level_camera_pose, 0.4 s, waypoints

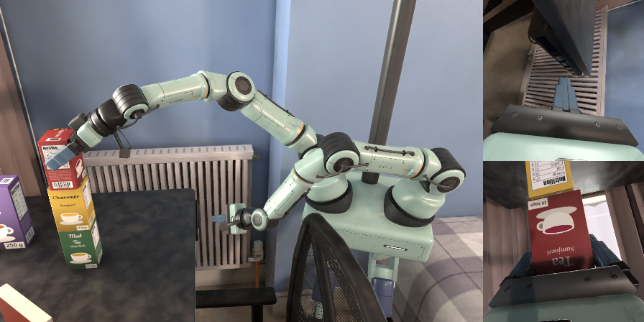R -438 401 820, -82 57 -8, 11 0 -99, 89. L -82 755 1053, -70 42 58, -6 -84 54, 0. Camera 1530, 0 45 89, 100 -1 0
R391600455418557492511500401089 L480689513430542558494416554000

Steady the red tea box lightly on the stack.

R391600455419557492510500401089 L480694514430542558494416554000
